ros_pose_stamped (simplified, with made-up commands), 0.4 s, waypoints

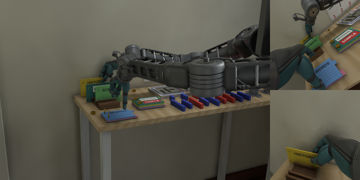R 723 -412 76, 52 9 -85, 36 -92 13, 2, tips 15 35 125, 24 53 126, 6 52 126, -10 40 66. L 626 -124 73, 10 -9 -99, -37 92 -12, 96, tips 15 11 123, 24 -104 125, 6 -106 125, -10 -41 64. Base. Camera 578 1203 541, -1 -95 -30, -100 1 2
right_pose: {position: {x: 0.7230, y: -0.4118, z: 0.0765}, orientation: {x: 0.942, y: 0.196, z: 0.273, w: 0.011}}
right_gripper: {position: 0.0024}
right_thumb: {thumb_x: 0.0151, thumb_y: 0.0350, thumb_z: 0.1247}
right_index: {index_x: 0.0240, index_y: 0.0526, index_z: 0.1262}
right_middle: {middle_x: 0.0063, middle_y: 0.0523, middle_z: 0.1257}
right_ring: {ring_x: -0.0100, ring_y: 0.0400, ring_z: 0.0662}
left_pose: {position: {x: 0.6257, y: -0.1237, z: 0.0729}, orientation: {x: -0.190, y: 0.980, z: -0.054, w: 0.040}}
left_gripper: {position: 0.0960}
left_thumb: {thumb_x: 0.0152, thumb_y: 0.0114, thumb_z: 0.1229}
left_index: {index_x: 0.0241, index_y: -0.1042, index_z: 0.1248}
left_middle: {middle_x: 0.0064, middle_y: -0.1061, middle_z: 0.1252}
left_ring: {ring_x: -0.0099, ring_y: -0.0405, ring_z: 0.0644}
base: {forward: 0.0000, left: 0.0000, turn_left: 0.000}

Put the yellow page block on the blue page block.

right_pose: {position: {x: 0.7227, y: -0.4107, z: 0.1198}, orientation: {x: 0.942, y: 0.196, z: 0.273, w: 0.011}}
right_gripper: {position: 0.0000}
right_thumb: {thumb_x: 0.0161, thumb_y: 0.0460, thumb_z: 0.1206}
right_index: {index_x: 0.0229, index_y: 0.0483, index_z: 0.1232}
right_middle: {middle_x: 0.0063, middle_y: 0.0494, middle_z: 0.1225}
right_ring: {ring_x: -0.0100, ring_y: 0.0401, ring_z: 0.0621}
left_pose: {position: {x: 0.6318, y: -0.1198, z: 0.1272}, orientation: {x: -0.161, y: 0.963, z: -0.199, w: 0.079}}
left_thumb: {thumb_x: 0.0151, thumb_y: 0.0113, thumb_z: 0.1233}
left_index: {index_x: 0.0241, index_y: -0.1049, index_z: 0.1245}
left_middle: {middle_x: 0.0064, middle_y: -0.1061, middle_z: 0.1253}
left_ring: {ring_x: -0.0099, ring_y: -0.0406, ring_z: 0.0655}
base: {forward: -0.0001, left: 0.0002, turn_left: 0.000}
